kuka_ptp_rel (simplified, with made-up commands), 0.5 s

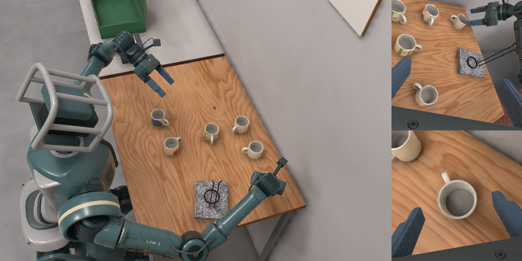R joints 71 28 -42 63 -110 83 -26, 666 -193 89, 38 43 -82, 75 -66 0, 86. L joints 73 60 -24 128 -81 81 48, 390 165 299, 53 -64 -56, -49 -77 41, 110. Torso joints 252. Base. Camera 125 -753 1317, 24 55 -80, 94 -32 6

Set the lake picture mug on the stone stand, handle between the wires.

R: PTP_REL {A1 -0.14, A2 -0.14, A3 -0.01, A4 -0.79, A5 0.57, A6 -0.15, A7 -1.74}
